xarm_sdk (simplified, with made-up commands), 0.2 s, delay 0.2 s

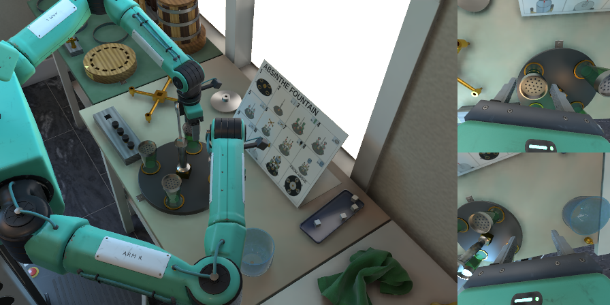R 545 -219 171, 0 0 -100, 1 -100 0, 74. L 571 70 115, 0 0 -100, -13 -99 0, 74. Base. Camera 197 -875 1174, 31 57 -76, 89 -46 1
right.set_servo_cartesian([545.4, -219.0, 170.8, -180.0, 0.2, 0.3])
right.set_gripper_position(575)
left.set_servo_cartesian([571.4, 70.4, 114.7, -180.0, 0.0, -7.5])
left.set_gripper_position(570)
base.move(0.0, 0.0, 0.0)

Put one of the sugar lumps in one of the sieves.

right.set_servo_cartesian([545.3, -218.9, 170.9, -180.0, 0.2, 0.3])
left.set_servo_cartesian([570.7, 82.9, 148.2, -179.9, 0.0, -7.0])
